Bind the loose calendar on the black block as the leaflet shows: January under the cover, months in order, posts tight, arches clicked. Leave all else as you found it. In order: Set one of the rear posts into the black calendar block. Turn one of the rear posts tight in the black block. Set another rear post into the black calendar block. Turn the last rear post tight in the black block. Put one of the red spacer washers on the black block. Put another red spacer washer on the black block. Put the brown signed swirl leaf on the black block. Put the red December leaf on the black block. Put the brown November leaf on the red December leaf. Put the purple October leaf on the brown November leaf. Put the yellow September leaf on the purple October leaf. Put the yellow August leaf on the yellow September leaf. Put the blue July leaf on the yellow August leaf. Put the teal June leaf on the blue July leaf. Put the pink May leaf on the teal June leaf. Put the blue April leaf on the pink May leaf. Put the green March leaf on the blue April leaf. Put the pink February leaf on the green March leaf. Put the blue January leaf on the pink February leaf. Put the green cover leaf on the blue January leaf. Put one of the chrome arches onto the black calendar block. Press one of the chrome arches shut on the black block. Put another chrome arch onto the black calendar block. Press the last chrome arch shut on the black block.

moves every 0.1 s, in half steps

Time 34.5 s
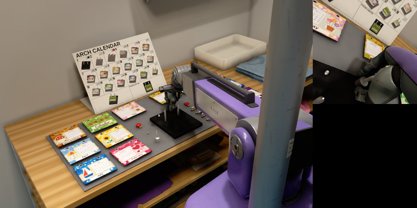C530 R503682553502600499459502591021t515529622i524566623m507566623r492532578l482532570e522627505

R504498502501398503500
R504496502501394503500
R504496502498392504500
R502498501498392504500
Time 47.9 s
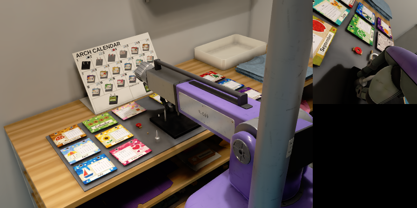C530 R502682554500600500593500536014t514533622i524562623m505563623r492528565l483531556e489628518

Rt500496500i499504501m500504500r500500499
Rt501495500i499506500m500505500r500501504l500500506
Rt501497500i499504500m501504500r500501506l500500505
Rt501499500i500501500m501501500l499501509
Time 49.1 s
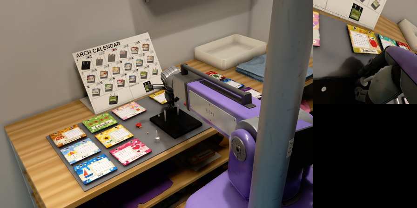C530 R503682553501600499498501600022t515529622i524566623m506566623r491532578l482531570e513627503

R504496500501398503500l501501501
R506496501501398503500
R504498502501398503500
R504498502501396503500
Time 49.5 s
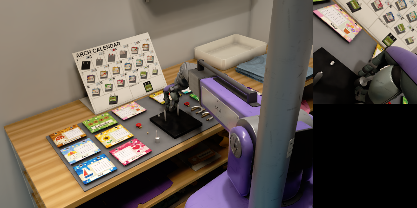C530 R503682553502600500432501573021t515530622i524566623m506566623r491531578l482532570e528627510

R504498502499392502500
R502498501498392504500
R501498503498392504500
R501498503497392501500
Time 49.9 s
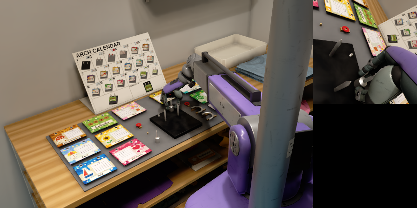C530 R503682554501600501400501504021t515530622i524566623m506566623r491531579l482532570e535628528

R501498503497392501500
R502498501497392501500
R502498501497394501500
R500498500498392499500
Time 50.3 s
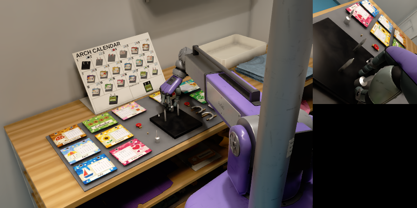C530 R503682554500600501425501434021t515530622i524566623m506566623r491531579l482532570e528628548

R499498502496406498500
R500496500496444500500
hold
R501498498500496500500
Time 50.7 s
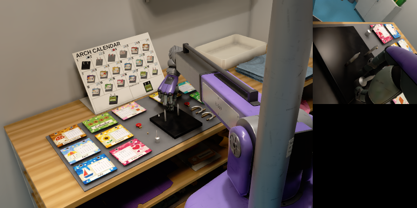C530 R503682554500600500452500412021t515530622i524566623m506566623r491531579l482532570e519628556

hold
Ri500498500
Rt500503500i500494499m500496500
Rt500504500i500494499m500495500
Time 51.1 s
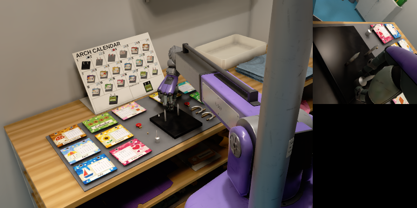C530 R503682554500600500452500412017t515531622i524563623m506564623r491531579l482532570e519628556

Ri500495499m500495500
Rt500504500i500501500
Rt500504500m500501500
Rt501503499i499499500m500497499r500500499
Rt501508496i499495499m500493497r500499496l501500497
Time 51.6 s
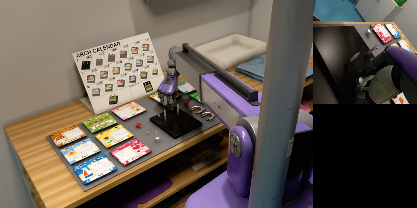C530 R503682554500600500452500412013t515534622i524563623m506562623r491532578l482532570e519628556

R501498498500502500500t501507497l501499496
R501498498500530500500m499494498r500499496l502499496
R504498497500572500500t501509497m499494498r500499496l502499496
R504498497500598500500t501510497i499495499r500499496l501500496
